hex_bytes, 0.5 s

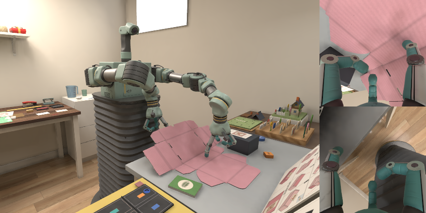R -13 381 993, 15 98 -14, -84 20 50, 64, tips 0 -82 147, 16 9 109, -17 9 108. L 290 396 847, 12 97 21, -85 21 -49, 64, tips 0 82 146, 17 -9 108, -16 -9 108. Base. Camera 1236, 0 22 97, 100 -1 0

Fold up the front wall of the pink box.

6A19A79B48997DC8BC8DB8008008008008008008008008004518226D189C86A6278DC800800800800800800800800800800800800
